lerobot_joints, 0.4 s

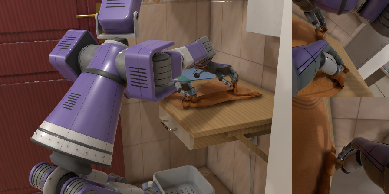R joints 130 4 -124 50 58 -113 64, 628 -238 840, -47 -71 -53, 75 -63 18, 0, tips 17 44 122, 22 59 125, 5 58 125, -12 53 122. L joints 74 28 -56 108 97 -36 29, 410 -139 835, -56 -79 -26, -80 60 -7, 0, tips 13 -44 122, 19 -57 126, 4 -57 125, -12 -51 122. Torso joints 261. Base. Camera -684 -755 1268, 74 58 -33, 61 -79 -5
{"right_j1.pos": 130.3, "right_j2.pos": 4.3, "right_j3.pos": -123.6, "right_j4.pos": 50.2, "right_j5.pos": 58.4, "right_j6.pos": -112.7, "right_j7.pos": 63.7, "right_grip.pos": 0, "right_thumb_x.pos": 16.8, "right_thumb_y.pos": 43.7, "right_thumb_z.pos": 122.2, "right_index_x.pos": 22.4, "right_index_y.pos": 59.3, "right_index_z.pos": 125.3, "right_middle_x.pos": 4.6, "right_middle_y.pos": 57.7, "right_middle_z.pos": 125.4, "right_ring_x.pos": -12.3, "right_ring_y.pos": 53.1, "right_ring_z.pos": 122.0, "left_j1.pos": 73.9, "left_j2.pos": 27.7, "left_j3.pos": -56.4, "left_j4.pos": 108.3, "left_j5.pos": 97.3, "left_j6.pos": -35.9, "left_j7.pos": 28.7, "left_grip.pos": 0, "left_thumb_x.pos": 12.8, "left_thumb_y.pos": -44.4, "left_thumb_z.pos": 122.2, "left_index_x.pos": 18.9, "left_index_y.pos": -57.5, "left_index_z.pos": 125.6, "left_middle_x.pos": 3.6, "left_middle_y.pos": -57.0, "left_middle_z.pos": 125.4, "left_ring_x.pos": -12.2, "left_ring_y.pos": -51.2, "left_ring_z.pos": 121.5, "t1.pos": 261.2, "forward.pos": 0.0, "left.pos": 0.0, "turn_left.pos": 0.0}

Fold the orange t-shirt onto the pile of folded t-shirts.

{"right_j1.pos": 129.8, "right_j2.pos": 3.7, "right_j3.pos": -122.9, "right_j4.pos": 48.8, "right_j5.pos": 58.3, "right_j6.pos": -111.6, "right_j7.pos": 64.1, "right_grip.pos": 0, "right_thumb_x.pos": 19.5, "right_thumb_y.pos": 69.2, "right_thumb_z.pos": 108.9, "right_index_x.pos": 20.1, "right_index_y.pos": 40.0, "right_index_z.pos": 117.0, "right_middle_x.pos": 4.8, "right_middle_y.pos": 47.9, "right_middle_z.pos": 120.8, "right_ring_x.pos": -12.3, "right_ring_y.pos": 53.4, "right_ring_z.pos": 122.0, "left_j1.pos": 74.2, "left_j2.pos": 28.5, "left_j3.pos": -55.8, "left_j4.pos": 108.1, "left_j5.pos": 98.1, "left_j6.pos": -36.9, "left_j7.pos": 28.0, "left_grip.pos": 0, "left_thumb_x.pos": 19.6, "left_thumb_y.pos": -70.9, "left_thumb_z.pos": 107.8, "left_index_x.pos": 19.6, "left_index_y.pos": -37.4, "left_index_z.pos": 116.8, "left_middle_x.pos": 4.6, "left_middle_y.pos": -46.8, "left_middle_z.pos": 120.7, "left_ring_x.pos": -12.2, "left_ring_y.pos": -51.3, "left_ring_z.pos": 121.6, "t1.pos": 261.2, "forward.pos": 0.0, "left.pos": 0.0, "turn_left.pos": 0.0}
